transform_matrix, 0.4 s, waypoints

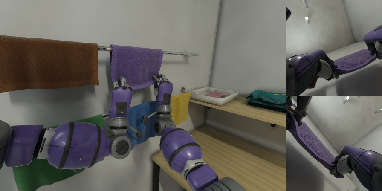R 741 -57 1325, 85 24 47, -39 -31 87, 0, tips 15 38 126, 24 50 126, 4 49 126, -10 42 56. L 633 81 1323, 85 24 47, 39 31 -87, 0, tips 15 -39 126, 25 -50 126, 8 -52 126, -10 -43 56. Base. Head 0 15. Camera 166 0 1396, 97 0 -26, 0 -100 0
right matrix: -0.355 -0.389 0.850 0.741 0.919 -0.313 0.241 -0.057 0.173 0.866 0.468 1.325; gripper: 0.000; thumb: 0.015 0.038 0.126; index: 0.024 0.050 0.126; middle: 0.004 0.049 0.126; ring: -0.010 0.042 0.056
left matrix: 0.355 0.392 0.849 0.633 -0.920 0.310 0.241 0.081 -0.169 -0.866 0.470 1.323; gripper: 0.000; thumb: 0.015 -0.039 0.126; index: 0.025 -0.050 0.126; middle: 0.008 -0.052 0.126; ring: -0.010 -0.043 0.056
base: 0.000 0.000 0.000
head: 0.001 0.262

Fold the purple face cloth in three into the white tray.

right matrix: -0.354 -0.388 0.851 0.743 0.920 -0.310 0.242 -0.057 0.170 0.868 0.467 1.321; thumb: 0.017 0.063 0.117; index: 0.021 0.042 0.122; middle: 0.005 0.039 0.121; ring: -0.010 0.043 0.056
left matrix: 0.353 0.392 0.850 0.635 -0.921 0.305 0.242 0.081 -0.165 -0.868 0.469 1.319; gripper: 0.001; thumb: 0.017 -0.061 0.118; index: 0.021 -0.039 0.121; middle: 0.006 -0.041 0.121; ring: -0.010 -0.042 0.057
head: 0.001 0.264
